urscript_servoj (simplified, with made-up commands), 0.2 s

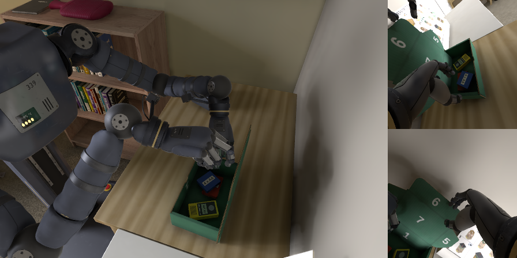R joints 57 4 -51 103 4 -80 41, 614 76 1067, 53 13 -84, 80 27 54, 36, tips 15 21 125, 24 73 125, 6 72 125, -10 40 66, -21 39 59. L joints 36 35 -18 94 73 -85 -38, 554 216 891, 3 -7 -100, -44 89 -7, 59, tips 15 -9 124, 24 -83 125, 6 -83 125, -10 -40 66, -21 -40 59. Torso joints 661. Base. Camera 718 -240 1505, -32 63 -71, 89 45 -1
right: servoj([1.0025, 0.0702, -0.8860, 1.7927, 0.0613, -1.4039, 0.7231])
right: rq_move(159)
right: set_thumb([0.015, 0.021, 0.125])
right: set_index([0.024, 0.073, 0.125])
right: set_middle([0.006, 0.072, 0.125])
right: set_ring([-0.010, 0.040, 0.066])
right: set_little([-0.021, 0.039, 0.059])
left: servoj([0.6233, 0.6171, -0.3227, 1.6438, 1.2654, -1.4898, -0.6718])
left: rq_move(98)
left: set_thumb([0.015, -0.009, 0.124])
left: set_index([0.024, -0.083, 0.125])
left: set_middle([0.006, -0.083, 0.125])
left: set_ring([-0.010, -0.040, 0.066])
left: set_little([-0.021, -0.040, 0.059])
set_torso([0.661])
set_base([0.000, 0.000, 0.0000])

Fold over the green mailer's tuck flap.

right: servoj([1.0350, -0.0066, -0.9289, 1.7377, -0.0826, -1.4336, 0.8186])
right: rq_move(158)
right: set_index([0.024, 0.074, 0.125])
right: set_middle([0.006, 0.072, 0.126])
left: servoj([0.6428, 0.6314, -0.3321, 1.5974, 1.3328, -1.5251, -0.8463])
left: rq_move(97)
left: set_middle([0.006, -0.084, 0.125])
left: set_ring([-0.010, -0.040, 0.065])
left: set_little([-0.021, -0.039, 0.059])
set_base([0.000, 0.000, -0.0003])
